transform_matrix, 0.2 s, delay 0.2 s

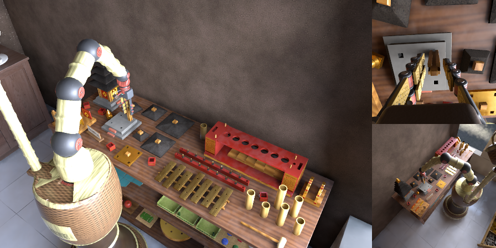R 653 95 126, 0 0 -100, -23 -97 0, 36. Base. Camera -657 -854 1422, 68 29 -67, 37 -93 -2
matrix: 0.974 -0.228 0.002 0.653 -0.228 -0.974 0.001 0.095 0.002 -0.002 -1.000 0.126; gripper: 0.036
base: 0.000 0.000 0.000

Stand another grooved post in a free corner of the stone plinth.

matrix: 0.974 -0.228 0.002 0.652 -0.228 -0.974 0.001 0.096 0.002 -0.002 -1.000 0.164; gripper: 0.033
